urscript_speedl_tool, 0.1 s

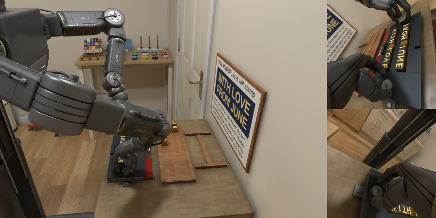R -121 518 566, -3 100 2, -97 -4 25, 31, tips 12 17 104, 20 61 105, 5 61 105, -8 34 55, -18 33 50. L -138 514 798, 3 100 -4, -75 5 66, 32, tips 11 -16 104, 20 -61 105, 6 -62 106, -8 -34 55, -18 -33 50. Base. Camera 555, 0 47 88, 100 0 0

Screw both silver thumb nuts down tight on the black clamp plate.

speedl(in_tool([-0.006, -0.004, 0.005, 0.00, 0.06, -1.67]), a=5) # right
rq_move(155) # right
set_thumb([0.000, 0.000, 0.000]) # right
set_index([0.000, 0.000, 0.000]) # right
set_middle([0.000, 0.000, 0.000]) # right
set_ring([0.000, 0.000, 0.000]) # right
set_little([0.000, 0.000, 0.000]) # right
speedl(in_tool([-0.007, 0.011, 0.009, -0.01, -0.06, -1.64]), a=5) # left
rq_move(156) # left
set_thumb([0.000, 0.000, 0.000]) # left
set_index([0.000, 0.000, 0.000]) # left
set_middle([0.000, 0.000, 0.000]) # left
set_ring([0.000, 0.000, 0.000]) # left
set_little([0.000, 0.000, 0.000]) # left
set_base([0.000, 0.000, 0.00])
